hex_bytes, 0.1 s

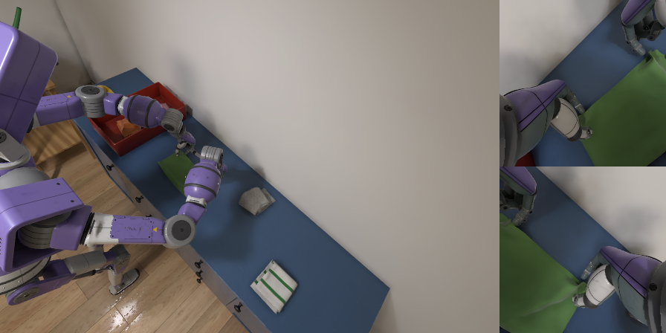R -16 964 529, -23 92 -32, 55 40 73, 21, tips 16 22 124, 15 72 126, 6 44 74, -10 40 66. L -157 965 659, -31 92 -24, -73 -40 -56, 18, tips 15 -24 124, 15 -70 125, 7 -44 74, -10 -40 66. Base. Camera 1000, 14 83 53, 99 -16 0

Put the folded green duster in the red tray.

800800800800800800D0F8008008008008008008008008008008008007F380580280A8007FFD08800800800800800800800800800800800800800800800
